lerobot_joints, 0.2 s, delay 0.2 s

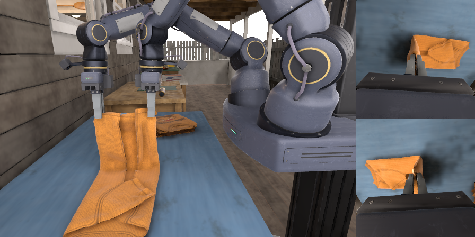R joints -9 62 27 65 -42 69 -136, 573 12 197, 2 7 -100, 0 -100 -7, 8. L joints -42 42 -15 104 -14 43 41, 418 13 197, 5 2 -100, 1 100 2, 4. Torso joints 582. Base. Camera 359 650 363, -3 -96 -28, -100 4 -2
{"right_j1.pos": -8.9, "right_j2.pos": 62.1, "right_j3.pos": 27.1, "right_j4.pos": 65.3, "right_j5.pos": -42.5, "right_j6.pos": 68.5, "right_j7.pos": -135.7, "right_grip.pos": 7, "left_j1.pos": -42.2, "left_j2.pos": 42.1, "left_j3.pos": -15.0, "left_j4.pos": 104.4, "left_j5.pos": -14.5, "left_j6.pos": 43.4, "left_j7.pos": 40.6, "left_grip.pos": 3, "t1.pos": 581.9, "forward.pos": 0.0, "left.pos": 0.0, "turn_left.pos": 0.0}

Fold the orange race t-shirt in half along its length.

{"right_j1.pos": -13.4, "right_j2.pos": 63.5, "right_j3.pos": 26.9, "right_j4.pos": 60.9, "right_j5.pos": -42.4, "right_j6.pos": 71.8, "right_j7.pos": -134.0, "right_grip.pos": 7, "left_j1.pos": -39.6, "left_j2.pos": 36.6, "left_j3.pos": -15.6, "left_j4.pos": 107.5, "left_j5.pos": -15.1, "left_j6.pos": 43.5, "left_j7.pos": 37.2, "left_grip.pos": 3, "t1.pos": 581.8, "forward.pos": 0.1, "left.pos": 0.0, "turn_left.pos": 0.0}
